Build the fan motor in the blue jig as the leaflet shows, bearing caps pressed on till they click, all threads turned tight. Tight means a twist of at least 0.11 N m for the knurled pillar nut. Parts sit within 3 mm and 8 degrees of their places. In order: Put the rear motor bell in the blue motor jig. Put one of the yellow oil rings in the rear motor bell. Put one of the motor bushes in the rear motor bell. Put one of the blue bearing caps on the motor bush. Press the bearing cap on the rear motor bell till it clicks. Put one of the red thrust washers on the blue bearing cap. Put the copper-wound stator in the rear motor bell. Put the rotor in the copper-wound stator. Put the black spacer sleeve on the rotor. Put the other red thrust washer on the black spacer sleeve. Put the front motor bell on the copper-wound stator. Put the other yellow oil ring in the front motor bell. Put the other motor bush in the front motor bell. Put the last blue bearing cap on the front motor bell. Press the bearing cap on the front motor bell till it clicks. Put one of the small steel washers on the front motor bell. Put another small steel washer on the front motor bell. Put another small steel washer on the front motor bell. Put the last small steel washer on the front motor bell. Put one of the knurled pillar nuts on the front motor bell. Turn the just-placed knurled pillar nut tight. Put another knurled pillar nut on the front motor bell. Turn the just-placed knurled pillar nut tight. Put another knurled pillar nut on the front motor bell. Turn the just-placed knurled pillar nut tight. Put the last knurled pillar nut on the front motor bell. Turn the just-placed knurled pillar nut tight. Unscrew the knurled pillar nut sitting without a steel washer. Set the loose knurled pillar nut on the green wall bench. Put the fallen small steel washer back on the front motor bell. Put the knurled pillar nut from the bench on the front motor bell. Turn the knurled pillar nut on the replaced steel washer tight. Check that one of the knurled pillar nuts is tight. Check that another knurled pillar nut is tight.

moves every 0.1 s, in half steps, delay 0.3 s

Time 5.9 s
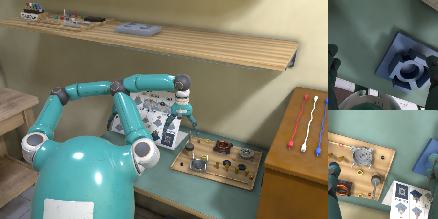C528 R522684539500600500400500509126t500425646i512574647m488574647e453643565 L448712595500600500600500491126t500575645i512426647m488426647e373665592

hold
L486496502
L463488504
L436480507
L416476508
L399472505
L388468501
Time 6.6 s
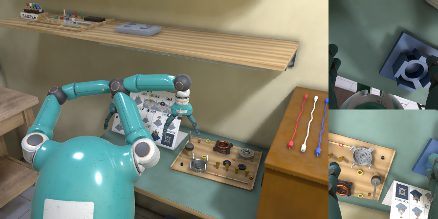C528 R522684539500600500400500509126t500425646i512574647m488574647e453643565 L440709595500600500600500491126t500575645i512426647m488426647e366664592

L383466498e396480465
L383466493e392468449
L382466485e394476442
L385466480e401492441
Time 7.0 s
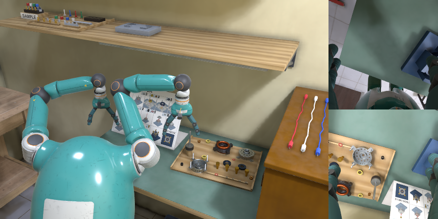C528 R522684539500600500400500509126t500425646i512574647m488574647e453643565 L414702596500600500600500491126t500575645i512426647m488426647e344662587

L385470477e407500436
L384470473e410502427
L386470466e418504421
L387470462e424502413
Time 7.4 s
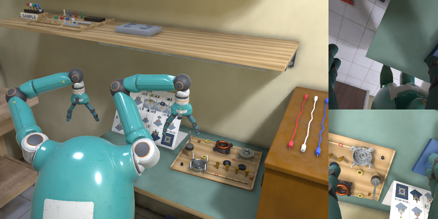C528 R522684539500600500400500509126t500425646i512574647m488574647e453643565 L388694592501600501600499491126t500575645i512426647m488426647e321659573

L390472456
L392474452
L411480459
L446488473
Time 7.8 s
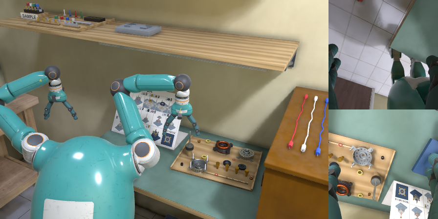C528 R522684539500600500400500509126t500425646i512574647m488574647e453643565 L366689585501600501600499491126t500575645i512426647m488426647e304660554

L470494484
L477496486
L475496485
L474496486
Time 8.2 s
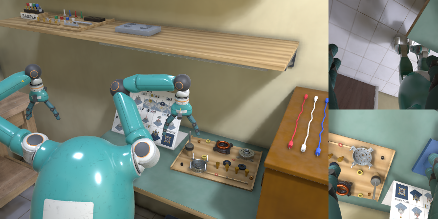C528 R522684539500600500400500509126t500425646i512574647m488574647e453643565 L352686578500600501600500491126t500575645i512426647m488426647e297662541

L479496489
L490498495
hold
L500502500
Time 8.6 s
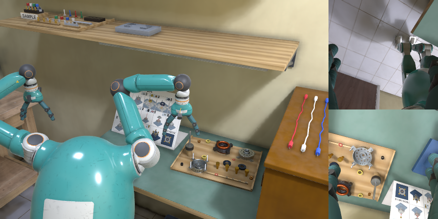C528 R522684539500600500400500509126t500425646i512574647m488574647e453643565 L347685575500600500600500491126t500575645i512426647m488426647e295663535

hold
B500500499
B497498490
B491494474
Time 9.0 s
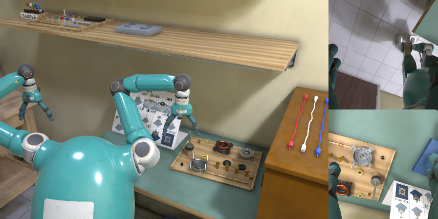C528 R522684539500600500400500509126t500425646i512574647m488574647e453643565 L347685575500600500600500491126t500575645i512426647m488426647e294663535

B486490460
B486490458
B489492468
B495496485
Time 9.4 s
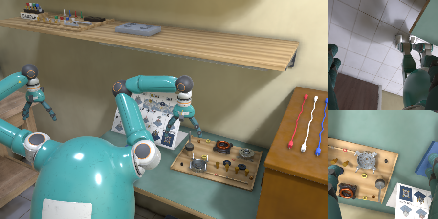C528 R528684526500600500402500517126t500425646i512574647m488574647e460643559 L357685577500600500599500483126t500575645i512426647m488426647e300663540

hold
hold
hold
hold
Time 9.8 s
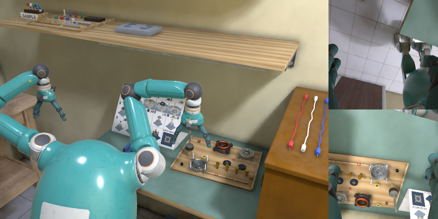C528 R531684520500600501402500522126t500425646i512574647m488574647e467643554 L362685577500600500598500479126t500575645i512426647m488426647e305663544

hold
hold
hold
hold
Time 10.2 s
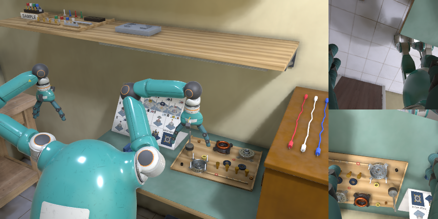C528 R531684520500600500402500521126t500425646i512574647m488574647e466643554 L362685577500600500598500479126t500575645i512426647m488426647e305663544

R501502498
R504504495499504502500
R507508492496506502500e520512514
R508512491495508503500e527520521
R509514487495508503500e530522523
R510514482492510503500e536526526
R513516479489514504500e545532528
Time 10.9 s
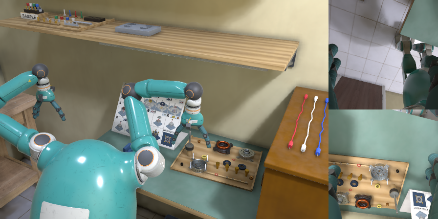C528 R532685519499600498403499524126t500425646i512574647m488574647e470645557 L362685577500600500598500479126t500575645i512426647m488426647e305663544

R514520478489516504500e552538529
R513520472489518504500e556544530
R513518466487520502500e563550528
R514516462486522501500e573558526
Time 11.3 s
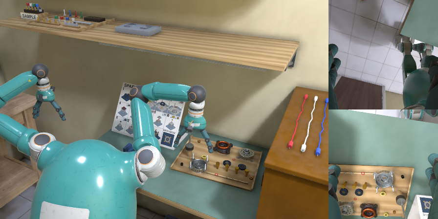C528 R534689515496600492406499533126t500425646i512574647m488574647e479652562 L362685577500600500598500479126t500575645i512426647m488426647e305663544

R515512458482522500500e578566522
R515506452479524497500e585570515
R514494444477526496500e593568506
R509478437474526493500e607570492
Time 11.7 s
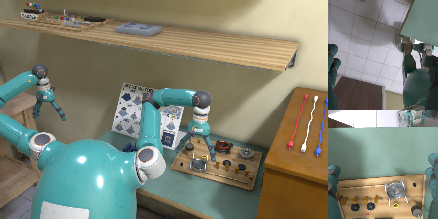C528 R537692507493598483412502547126t500425646i512574647m488574647e495664568 L362685577500600500598500479126t500575645i512426647m488426647e305663544

R503460432469526490500e613568479
R496444434467526490500e611556466
R486432443464526490500e606550457
R475420452460528492500e604546447
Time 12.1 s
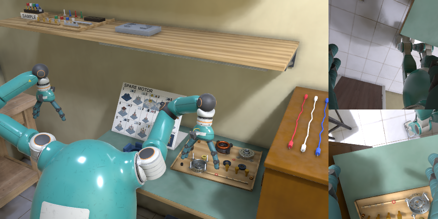C528 R539687492493593464425519563126t500425646i512574647m488574647e517678566 L362685577500600500598500479126t500575645i512426647m488426647e305663544

R463414466458528493500e601536434
R455414482459530496500e595528426
R446416498457532495500e588520420
R443424517457534495500e579514415
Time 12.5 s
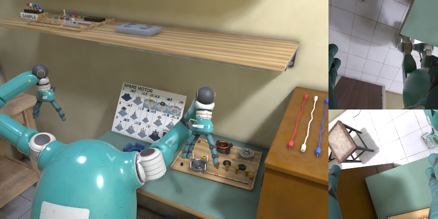C528 R535673481490582443438539568126t500425646i512574647m488574647e540687555 L362685577500600500598500479126t500575645i512426647m488426647e305663544

R442432534459536496500e571508411
R443442551459540499500e562496406
R448456566460540497500e553492408
R456472576463542494500e545482404
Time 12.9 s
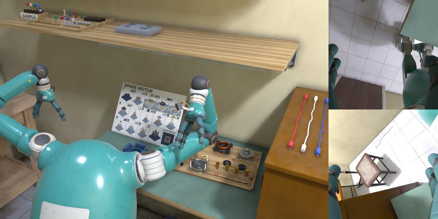C528 R523654482476561424457563564126t500425646i512574647m488574647e557690536 L362685577500600500598500479126t500575645i512426647m488426647e305663544

R464486582466542494500e537478408
R472498584468542494500e529468414
R484512583470542492500e519464416
R493524581471542491500e512462421
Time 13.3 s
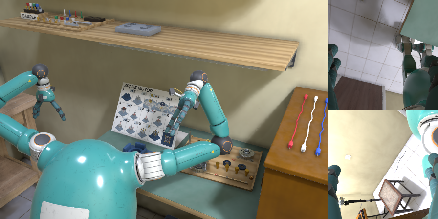C528 R511645497454538420477582552126t500425646i512574647m488574647e567686516 L362685577500600500598500479126t500575645i512426647m488426647e305663544

R503532576474540488500e505456430
R511538567476538488500e499454436
R517540557478536486500e494454445
R524542549480532486500e491454452
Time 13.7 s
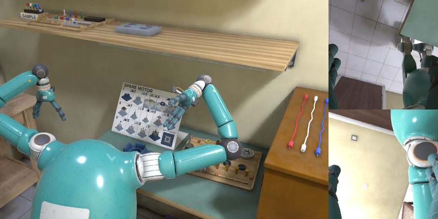C528 R508648516432524430496593536126t500425646i512574647m488574647e570678500 L362685577500600500598500479126t500575645i512426647m488426647e305663544

R529544540483530486500
R529540530485528484500
R529536522486524485500
R525532517488520487500
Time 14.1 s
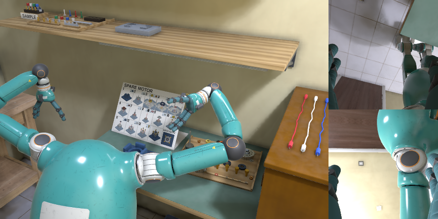C528 R512657529418521446513597519126t500425646i512574647m488574647e568668489 L362685577500600500598500479126t500575645i512426647m488426647e305663544

R524528512491516489500
R520522507492512491500
R517516504494510492500
R511510502497506495500
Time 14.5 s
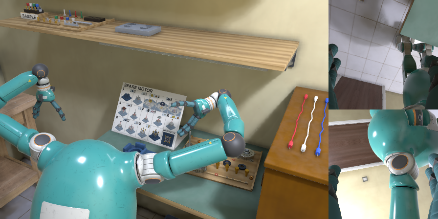C528 R518666534412525459525597504126t500425646i512574647m488574647e565661484 L362685577500600500598500479126t500575645i512426647m488426647e305663544

R507506501498504496500
hold
hold
hold
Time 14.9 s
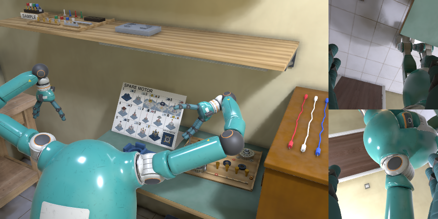C528 R521668535411528463530596500126t500425646i512574647m488574647e564659482 L362685577500600500598500479126t500575645i512426647m488426647e305663544

hold
R500504500500500497500
R498512499498500493500
R500522497496502486500e501502498
R501530498494502479500e503506497
R504538498494504474500e504508498
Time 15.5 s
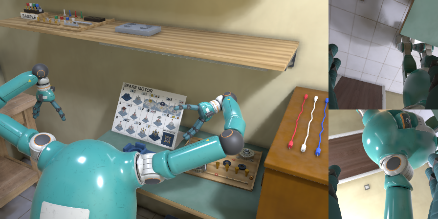C528 R521669535412529464532595499126t500425646i512574647m488574647e564658482 L362685577500600500598500479126t500575645i512426647m488426647e305663544

R506546500494504471500e504508495
R508550499495504466500e504508495
R511556502494506461500e504510495
R517558504497508458500e504510495
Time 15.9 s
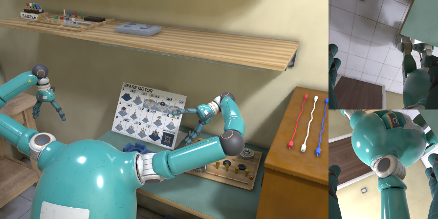C528 R522678534418544464549587494126t500425646i512574647m488574647e565660482 L362685577500600500598500479126t500575645i512426647m488426647e305663544

R520558507499510455500e505510497
R524556512501510453500e504508498
R527554515504510453500e504510501
R530550520506512453500e504512501
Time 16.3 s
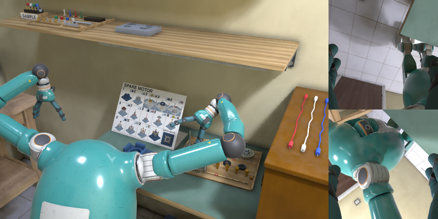C528 R526691535433566467573568488126t500425646i512574647m488574647e566662481 L362685577500600500598500479126t500575645i512426647m488426647e305663544

R533542523511512454500e504510501
R533536526511512457500e504508501
R533528529514512459500e503506503
R531522532515512461500e503506505
